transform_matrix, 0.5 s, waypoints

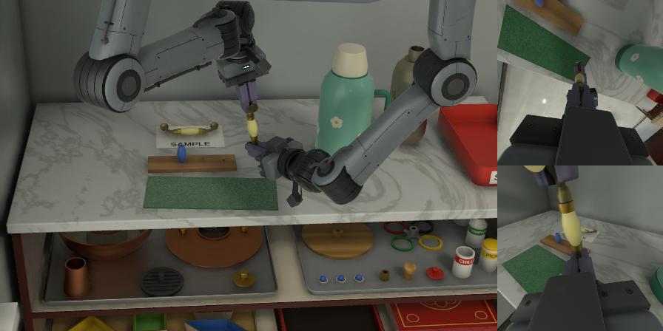R 229 69 109, 78 59 -22, 62 -76 20, 7. L 213 85 226, 11 -18 -98, 38 -90 21, 7. Base. Camera -1371 81 1043, 85 0 -52, 2 -100 3
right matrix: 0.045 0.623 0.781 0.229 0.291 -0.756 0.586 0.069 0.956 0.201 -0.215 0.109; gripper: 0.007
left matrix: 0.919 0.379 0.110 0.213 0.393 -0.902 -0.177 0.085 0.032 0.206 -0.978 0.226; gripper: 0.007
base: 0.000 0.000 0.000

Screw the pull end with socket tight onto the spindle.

right matrix: 0.046 0.623 0.781 0.229 0.290 -0.756 0.587 0.068 0.956 0.200 -0.215 0.109; gripper: 0.000
left matrix: 0.789 -0.602 0.121 0.214 -0.581 -0.796 -0.170 0.085 0.199 0.064 -0.978 0.226; gripper: 0.000
